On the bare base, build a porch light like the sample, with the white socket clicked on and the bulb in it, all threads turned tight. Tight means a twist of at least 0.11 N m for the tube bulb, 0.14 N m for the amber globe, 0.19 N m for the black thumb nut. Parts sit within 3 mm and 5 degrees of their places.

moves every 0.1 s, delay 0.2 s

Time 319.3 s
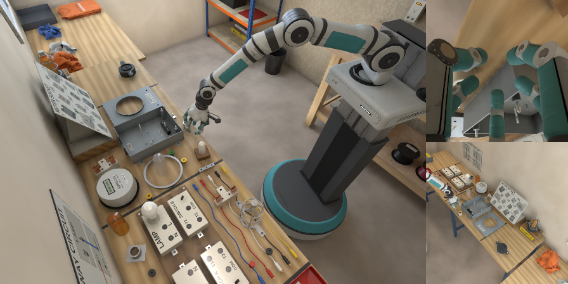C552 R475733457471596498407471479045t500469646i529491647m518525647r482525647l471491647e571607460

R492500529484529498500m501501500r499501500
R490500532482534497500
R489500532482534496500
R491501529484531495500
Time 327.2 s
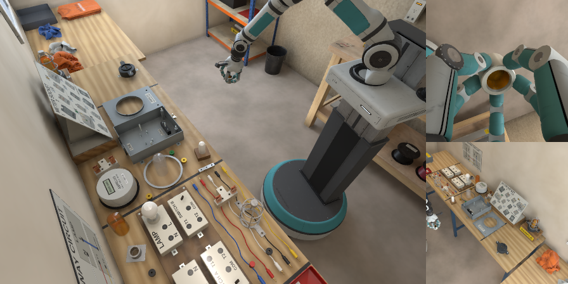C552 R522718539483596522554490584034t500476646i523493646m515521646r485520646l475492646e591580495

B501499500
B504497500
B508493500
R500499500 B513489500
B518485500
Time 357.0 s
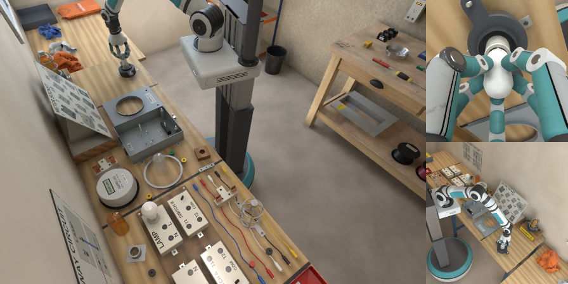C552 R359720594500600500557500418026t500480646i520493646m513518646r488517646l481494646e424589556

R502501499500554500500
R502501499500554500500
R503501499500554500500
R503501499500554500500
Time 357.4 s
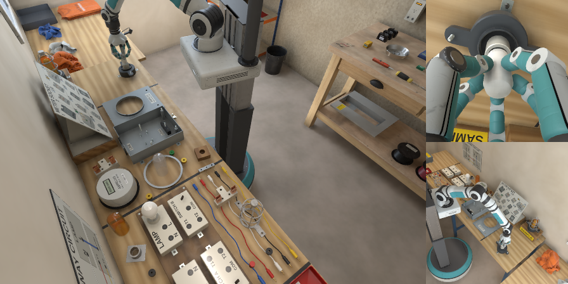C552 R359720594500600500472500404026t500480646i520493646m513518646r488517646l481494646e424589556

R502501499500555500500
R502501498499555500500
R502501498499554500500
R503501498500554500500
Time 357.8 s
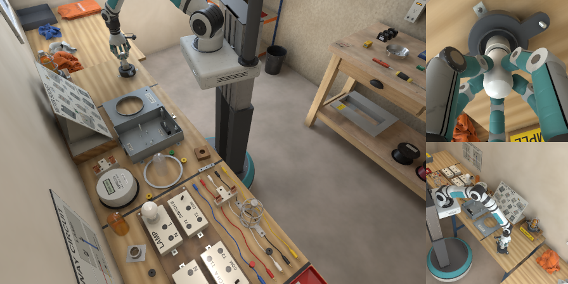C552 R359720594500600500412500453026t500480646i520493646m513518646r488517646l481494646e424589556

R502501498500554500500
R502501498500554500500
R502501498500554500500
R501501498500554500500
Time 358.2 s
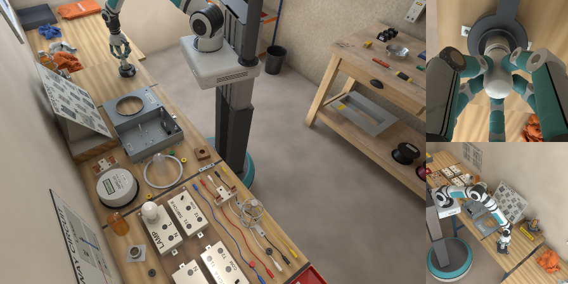C552 R359721594500600500402500521026t500480646i520493646m513518646r488517646l481494646e424589556

R501501498499554500500
R501501498499554500500
R501501498500555500500
R501501498500555500500
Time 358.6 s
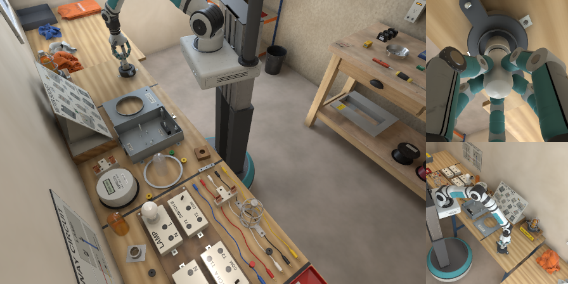C552 R360721594500600500455500589026t500480646i520493646m513518646r488517646l481494646e424589556

R500501499500554501500
R500501499500554501500
R500501499500554500500
R500501499500554500500
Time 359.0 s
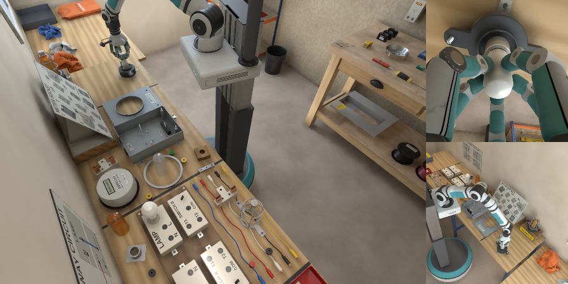C552 R359721594500600500532500595026t500480646i520493646m513518646r488517646l481494646e424589556

R500501500500554500500
R500501500500554500500i483507491m489486491r510486492l516505492
R501501500500554500500
R501501500500554500500
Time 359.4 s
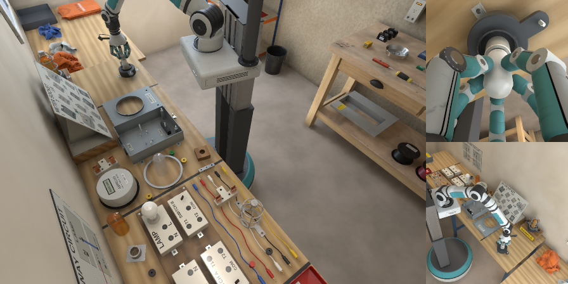C552 R359721594500600500585500552026t500480646i520493646m513518646r488517646l481494646e424589556

R501501500500554500500
R501501500500541500500
R502501500501520500500
Ri484506491m490485490r511486491
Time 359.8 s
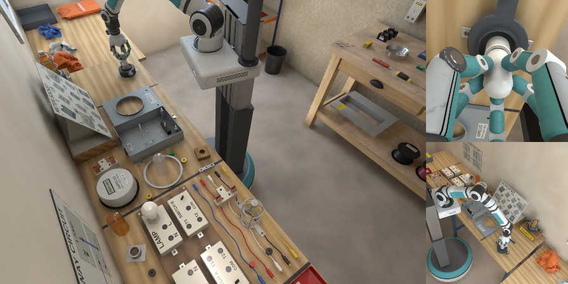C552 R359721594500600500596500473026t500480646i520494646m512518646r488517646l481494646e424589556

hold
R501499500
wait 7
Ri483505491l516506491
Rt500507496i489503494m494490494r508491494l510504494
R502500500t500502499i497501499m498498499r502498499l503501499
Rt500499500i501500500m500501500r499500500l500499500
Rl499500500
R501501500t500499500i501500500m501500500r500501500
Rt500499500m501500500r500501500l499500500
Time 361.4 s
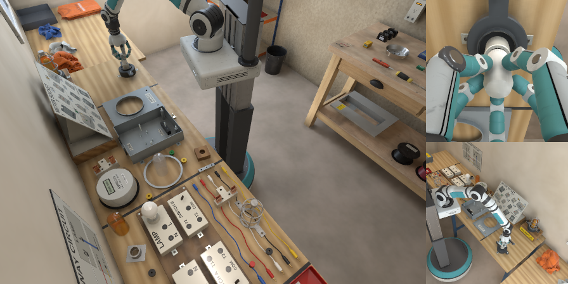C552 R359721594500600500595500469030t500478646i522493646m513520646r486518647l479493647e424589556

R502500499500499500500t500496500i504499500m502503500r499503500l497499500
Rt500497500i503499500r498503500
R502499500500493501500r499502500
R501498499500474501500t500499500m501500500r498502499l497499500
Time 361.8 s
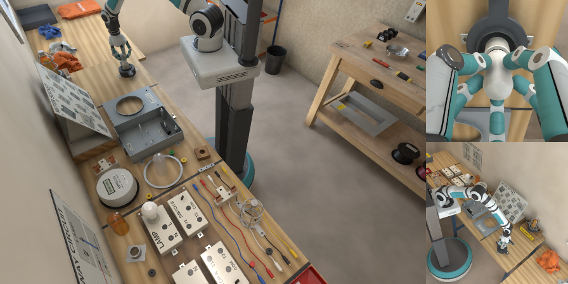C552 R359721594501600500595499470034t500476646i524493646m515521646r486520647l478493647e424589556

R501498499500456500500t500498500i501499500
R501499499500448500500t500498501r499501500
R501499499500447500500
R502499499500447500500
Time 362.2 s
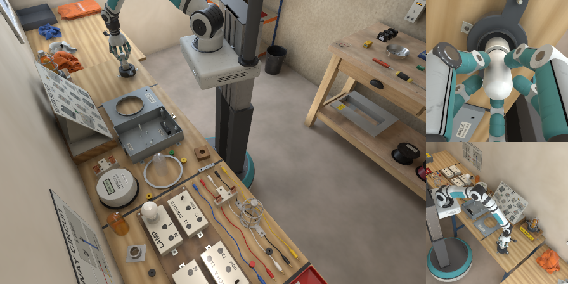C552 R359721594500600500597500524038t500473646i525492646m516522646r484522646l475492647e424589556

R502499499500447500500
R502499499500446500500
R502498499500446500500
R501498499500447500500
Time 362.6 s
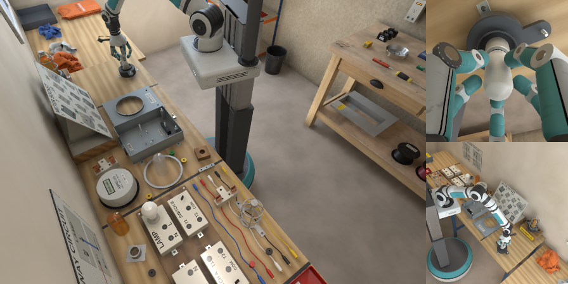C552 R359721594500600500551500586039t500473647i526492646m516522646r484523647l474492647e424589556

R501499500500447500500
R502499500500446500500
R502499500500446500500
R502499500500447500500
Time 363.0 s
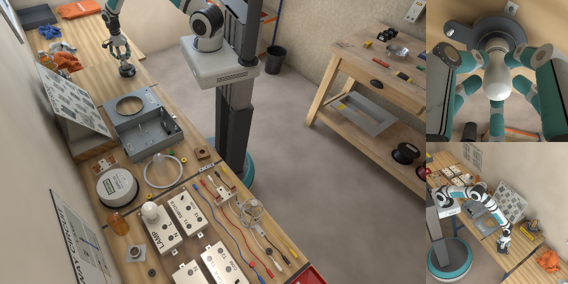C552 R359721594500600500484500599039t500473647i526492646m516522646r484523647l474492647e424589556

R501499499500447500500
R501499499500446500500
R501499500500446500500
R502499500500447500500
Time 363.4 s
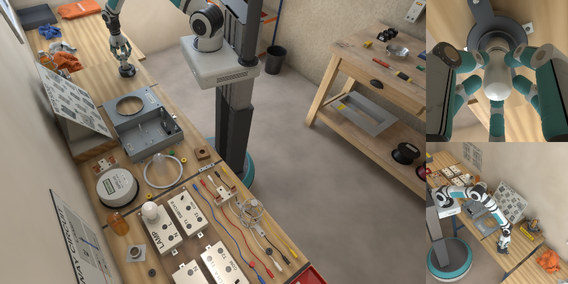C552 R359721594500600500413500549039t500473647i526492646m516522646r484523647l474492647e424589556

R502498500500447500500
R501498500500446500500
R501499500500446500500
R501499499500447500500
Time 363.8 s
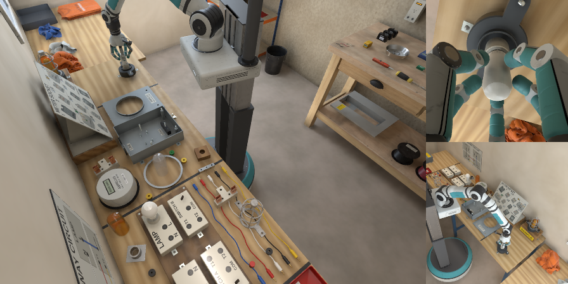C552 R360721594500600500404500472039t500473647i526492646m516522646r484523647l474492647e424589557

R501499499500447500500
R501499499500446501500
R501499500500446501500
R501498500500447500500
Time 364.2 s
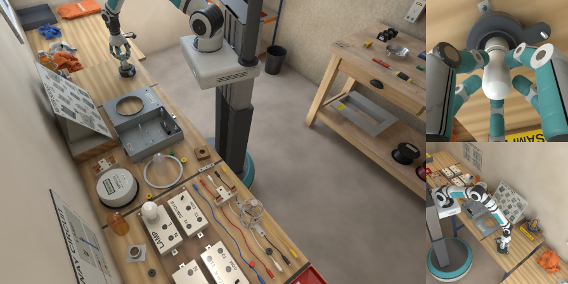C552 R359721594500600500444500417039t500473647i526492646m516522646r484523647l474492647e424589557

R501499499501447500500
R501499499500446500500
R501499499500446500500
R501499500500448500500
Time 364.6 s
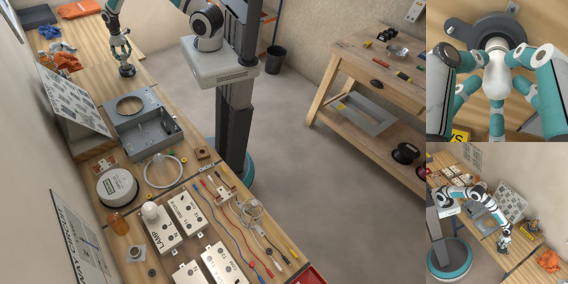C552 R359722594500600500521500402039t500473647i526492646m516522646r484523647l474492647e424589556

R501499499500465500500
R501498499500485501500
hold
hold
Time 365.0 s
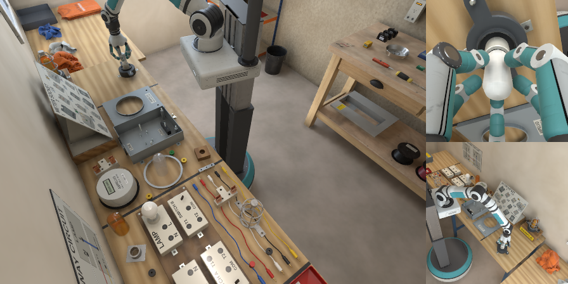C552 R359721594501600500573499432039t500473647i526492646m516522646r484523647l474492647e424590556

Rt500502500r501499500l501500500
Rt500505500i496501501m498497501r503496500l505501500
Rt500505500r503496500
Rt500506500i495502500m497496500r503495500l505502500
Rt500505500i494502500m496495500r503495500l505502500
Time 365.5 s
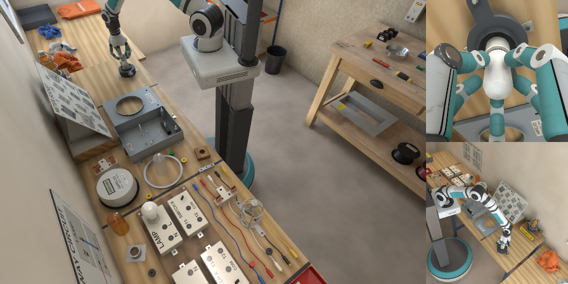C552 R359721594500600500574500433035t500476647i524492647m515521647r485521647l476492647e424589556

Rt500501500i494502500m496495500r503495500l505502500
Rt500503498i496501498m498497498r502497498l503501498
Rt500508496i490503494m494491494r506492494l510503494
Rt500513493i484506490m490486490r510487490l517505490
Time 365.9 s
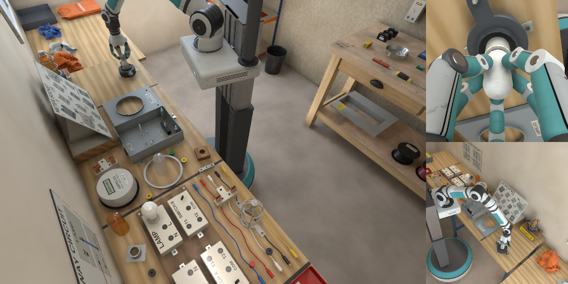C552 R359721594500600500574500433028t500479648i521493648m513519648r487518648l479493648e424589556

Rt500514492i481506488m489484489r511485489l519506489
R502499499500502500500t500513493i482506489r511485490l518506490
R502498499500518500500i482506490m489485490
R502498500500539500500
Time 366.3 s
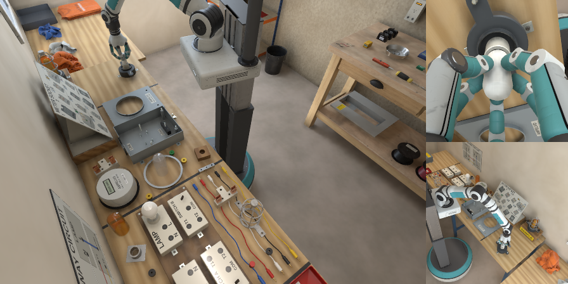C552 R359722594500600500574500432026t500480646i520493646m513518646r488516646l481493646e424589556

R502499500500551500500
R502499499500553500500
R502498499500553500500
R502498499500554500500
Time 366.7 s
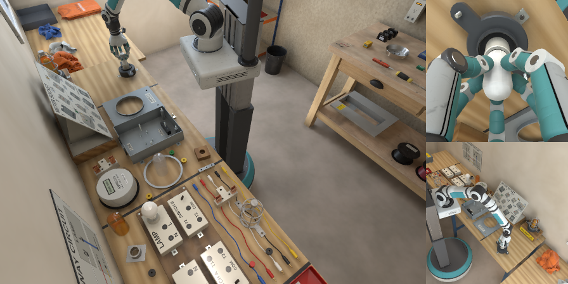C552 R359722594500600500534500406025t500480646i520493646m513517646r488516646l481494646e424589557

R502499499500554500500
R502498499500554500500
R502498499500554500500
R501499499500553500500
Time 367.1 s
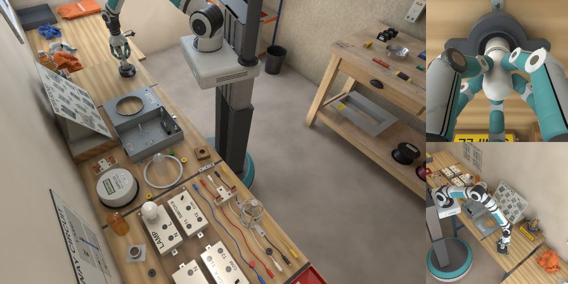C552 R359722594500600500448500415025t500480646i520493646m513517646r488516646l481494646e424589557

R501499499500553500500
R502498499500554500500
R502498499500554500500
R501499499500554500500
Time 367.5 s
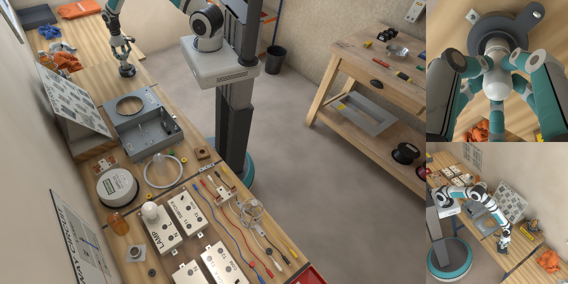C552 R359722594500600500405500468025t500480646i520493646m513517646r488517646l481494646e424589556

R501498498500554501500
R501498499500554501500
R501499499500553500500
R501499499500553500500
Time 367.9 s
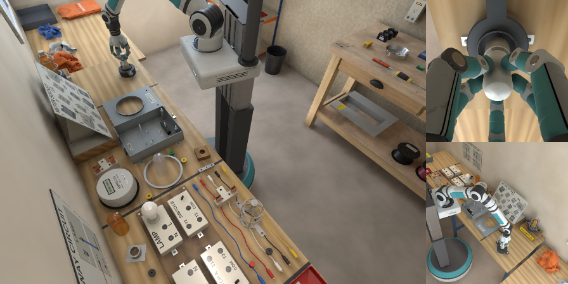C552 R360722594500600500411500546026t500480646i520493646m513518646r488517646l481494646e424589556

R501498499500554501500
R501498499500554501500
R501499499500554500500
R501499499500554500500
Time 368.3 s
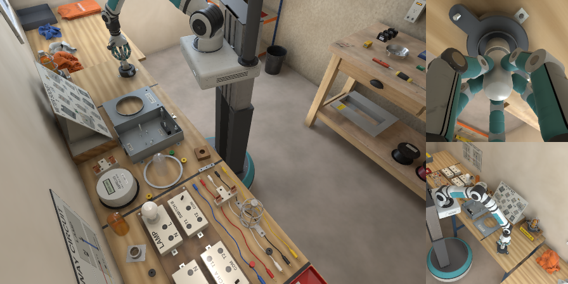C552 R359722594500600500480500598026t500480646i520493647m513518646r488517646l481494646e424589556

R501498500500553500500
R501498500500553501500
R501499500500554501500
R501498500500554500500
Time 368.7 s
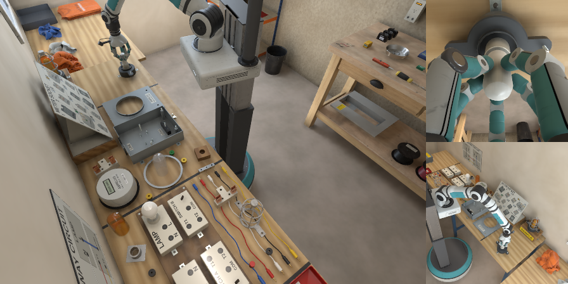C552 R359722594501600500547500588026t500480646i520493647m513517646r488517646l481494646e424590556

R501498500500554500500m488486490l518505490
R501499500501554500500
R501498500501554500500
R501498500500543500500
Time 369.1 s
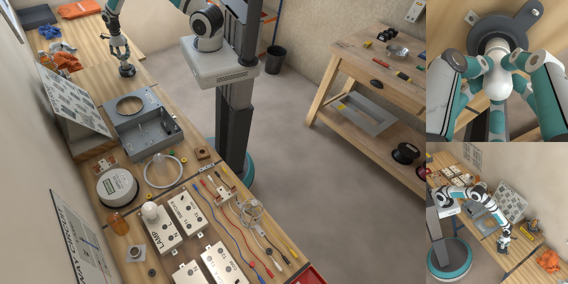C552 R359722594500600500598500517026t500480646i520493647m513518646r488517646l481494646e424590556

R501498500500522500500
R501498499500507500500
R501498499
hold
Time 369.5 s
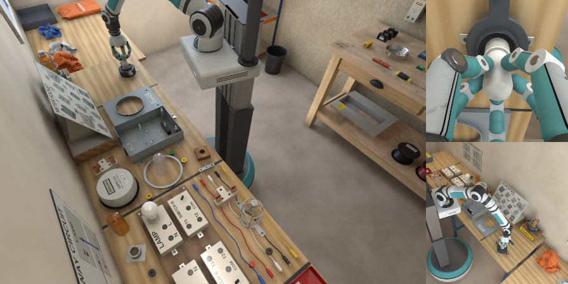C552 R359722594500600500595500469026t500480646i520494647m513518646r488517646l481494646e424590557

Rt500507497i490503495m493492495r506492495l510503495
Rt500501500i499500500m499499500r501499500l501500500
Rt500499500i501500500m500501500r500501500l499500500
hold
R502499500500499500500t500499499i500500499m500500499r500500499l500500499
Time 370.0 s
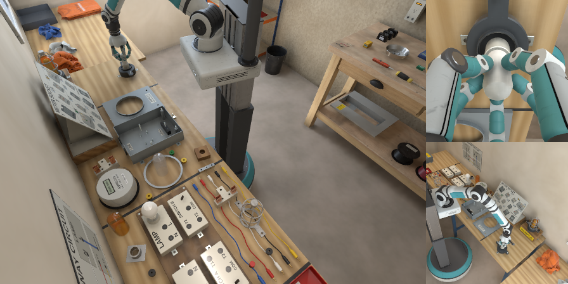C552 R359722594500600500595500468028t500479647i521493647m513519647r487518647l480493647e424590557

Ri501500499m500500499r500500499l499500499
Rt500496499i504498499m503503499r497503499l496499499
R501499499t500495500i505498500m503504500r497505500l494498500
R501499499500491500500i503499500r497504500l496499500
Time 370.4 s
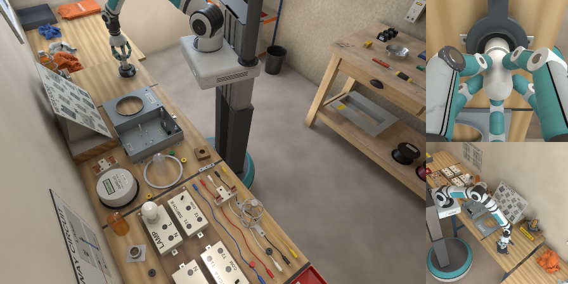C552 R359722594500600500595500469031t500478646i522493646m514520647r486519646l478493646e424590557

R501499499500471500500m501501501r499502501
R501499499500456501500
R501499499500450501500m499499500
R502498499500449500500
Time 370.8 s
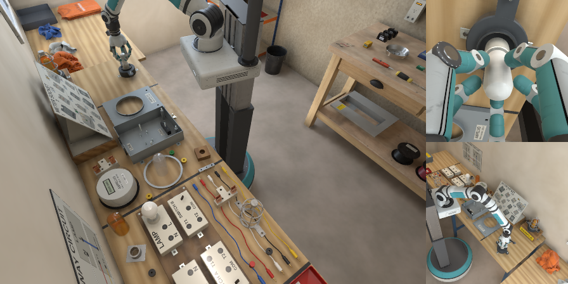C552 R359722594500600500600500505040t500473646i526492646m517523647r483523647l474492646e424590557

R502498499500449500500
R502499499500459500500
R502499499500478500500
hold
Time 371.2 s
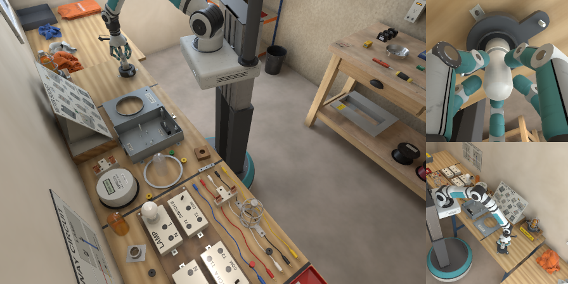C552 R359722594500600500576500565039t500473646i526492646m516522647r484523647l474492646e424590556

hold
hold
Rt500502501i498501501m498497500r502497500l502500501
Rt500504501i496501501m497496500r503496500l504501501
Rt500505500i495501500m497496500r503495500l504501500
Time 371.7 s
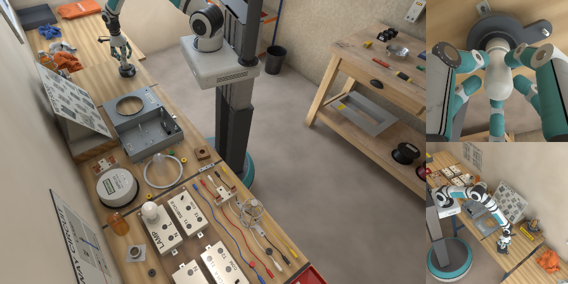C552 R359722594500600500568500573039t500473646i526492646m516522647r484522647l474492646e424590556

Rt500506500i494502500m497495500r503495500l506502500
Rt500506500i494502500m496495500r504495500l506502500
Rt500500499i499501499m499499499r501499499
Rt500503499i497501498m498497498r503497498l502501499
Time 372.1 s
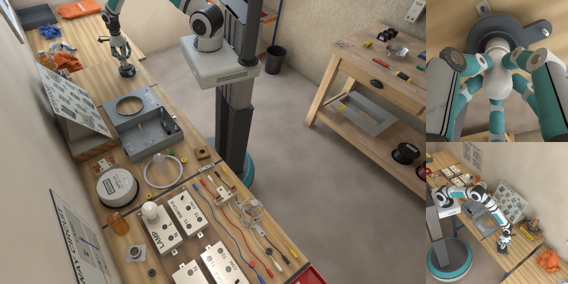C552 R359722594500600500569500573029t500478647i521493647m513518648r486518648l479493647e424590556

Rt500506497i492503496m495493496r506493496l506502496
Rt500510496i487504494m492489494r508489494l510503494
Rt500511495i485505493m490487493r509487493l513504494
R501499500500510500500l512504494
R501499500500531500500m491488493r509488493
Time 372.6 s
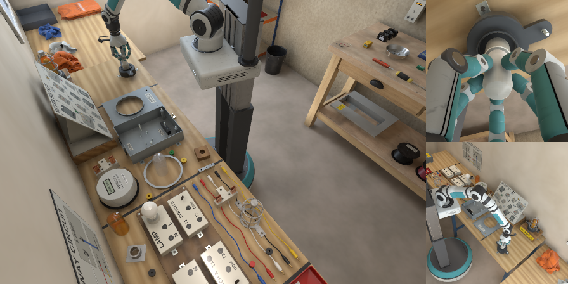C552 R359722594500600500569500573027t500479647i520493647m513518647r487517647l481494647e424590556

R501499500500547500500
R501499500500552500500
R501499499501548500500
R501499500501539500500
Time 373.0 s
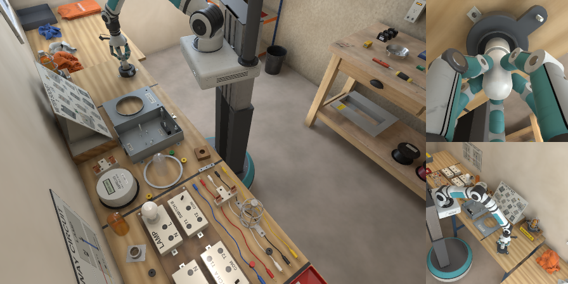C552 R359722594500600500595500532026t500479647i520493647m513517647r487517647l481494647e424590557

R501499500500529501500i487507493m489489493l513501494
R501499500500521501500i488509493m488490493r506486493l513499494
R501499499500513500500
R501499499500506500500i488510493m487491493l514498494
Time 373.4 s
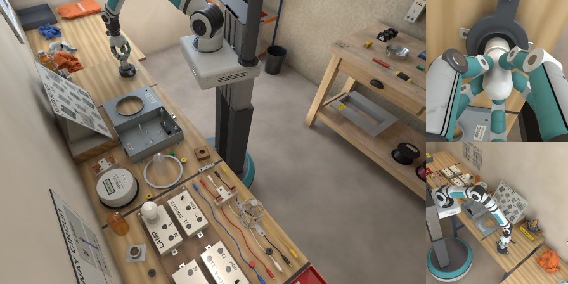C552 R359722594500600500598500480026t500480647i519491647m515516647r489519647l480496647e424590557

hold
Ri489511493m486491492r505485492l514497493
hold
Rt500506497i493506496m492495496r503492496l508499496
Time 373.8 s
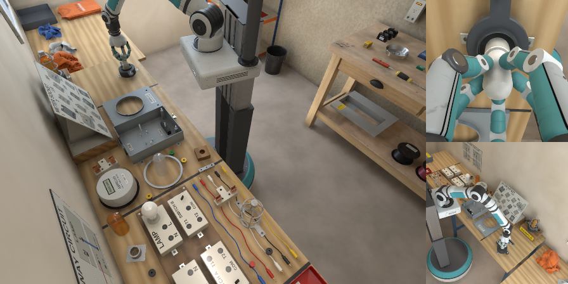C552 R359722594500600500596500472026t500480647i519491647m515516647r489518647l480496647e424590557

Rt500501500i499500500m500499500r501500500l501500500
Rt500499500i500499500m501500500r500501500l500501500
R501499499500501500500i501500500m501500500l499500500
Rt500499500m500501500
Ri501500500r499501500l499499500
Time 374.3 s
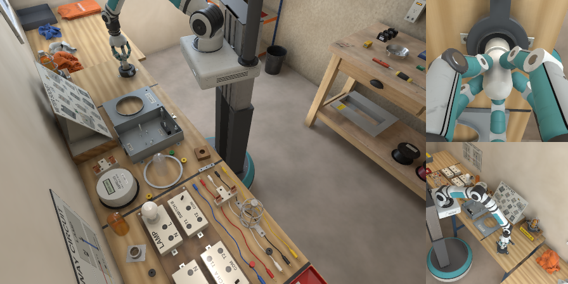C552 R359722594500600500596500472029t500478647i520490648m516517648r488520648l479496647e424590556

Rt500495500i504499500m502504500r497504500l496498500
Rt500494499i507499499m503506499r495505499l494497500
Ri505500499m501505499r496503499l496497500
R502498500i503501499m500503499r498501499
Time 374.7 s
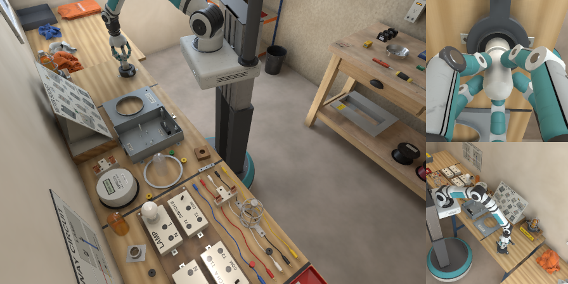C552 R359722594500600500596500471037t500474647i524490647m517520648r486523647l476494647e424590557

Ri501501500m499501500r500499500
Rm499500500r500499500
R501498499t500498500i502500500m500501500r499501500l498499500
R501490499500496500500t500495500i505499500m503504500r497504500l495498500
R501478499500492501500t500492500i508498500m505507500r495507500l492497500
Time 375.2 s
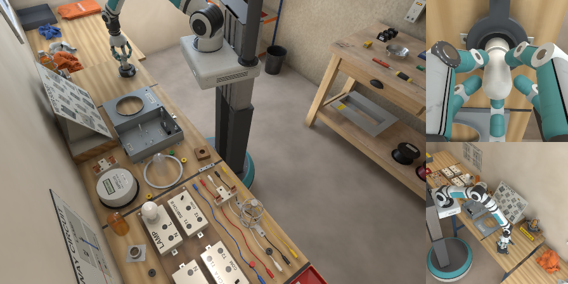C552 R359722594500600500596500471041t500472646i527491646m517523647r484523647l474492647e424590557

R502466498500487501500t500490500i510497500m506509500r494508500l490496500
R503458494499482502500t500491500i509497500m505507500r494507500l491497500
R507461476499476502500
R511470456499470502500t500498500l497499500
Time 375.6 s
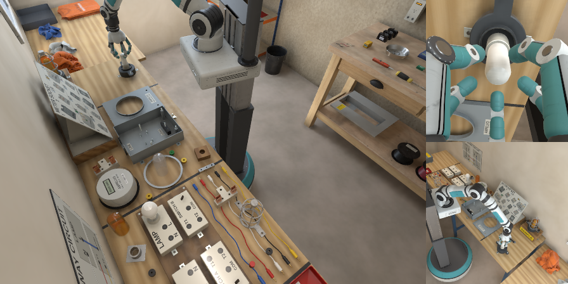C552 R359714594499600500598501482056t500464646i534489646m521529647r479529646l467489647e426584555

R513483442500466502500
R515493438500465502500
R516499437500464503500
R515501437500463503500
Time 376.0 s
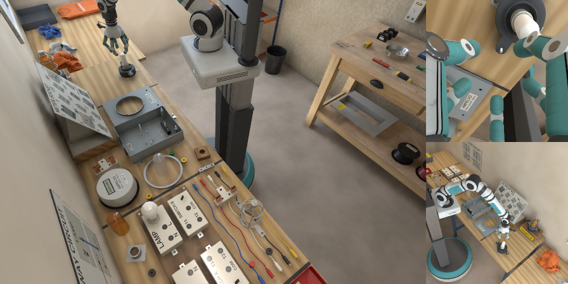C552 R363701574496600498595504531067t500458647i540487646m524533647r475533647l461488647e434568542

R515502437500462503500
R515502437500462503500
R515502437501461504500
R515502437501460504500
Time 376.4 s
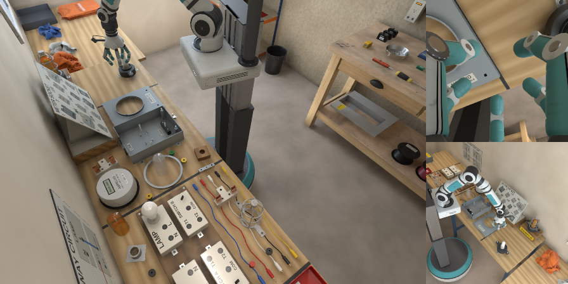C552 R369702550494600497569507572067t500458647i540487646m524533647r475533647l461487647e437562533

R515502437501460504500
R515502438502460504500
R515502438502460505500
R515502438502459505500
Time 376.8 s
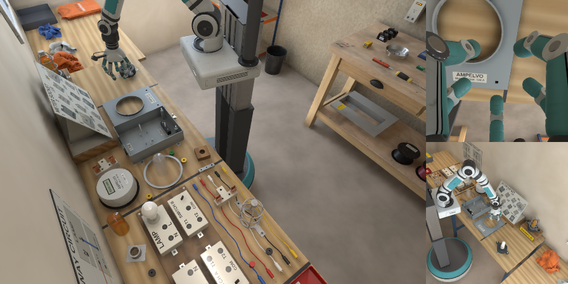C552 R375703519490599494509507599067t500458647i540487646m524533647r475533647l461487647e441558518

R515501438503459505500
R514501438503459505500
R515502438503459505500
R514502438503459506500
